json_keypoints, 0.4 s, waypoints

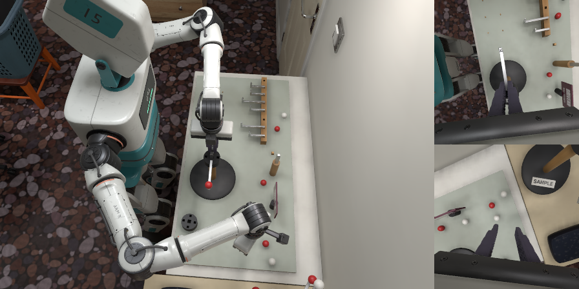R 492 -387 157, 0 0 -100, -51 -86 0, 44. L 357 -83 217, -1 8 -100, 100 -1 -1, 7. Base. Camera 414 -648 1235, -4 50 -87, 100 6 0
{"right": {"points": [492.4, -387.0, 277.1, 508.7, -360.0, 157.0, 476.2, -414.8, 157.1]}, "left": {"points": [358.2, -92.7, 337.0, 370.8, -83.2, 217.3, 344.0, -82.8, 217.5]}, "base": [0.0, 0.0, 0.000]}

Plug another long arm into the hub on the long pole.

{"right": {"points": [492.3, -387.0, 277.0, 508.6, -360.0, 157.0, 476.2, -414.7, 157.1]}, "left": {"points": [357.4, -92.0, 336.0, 379.6, -82.6, 216.2, 333.8, -81.9, 216.5]}}
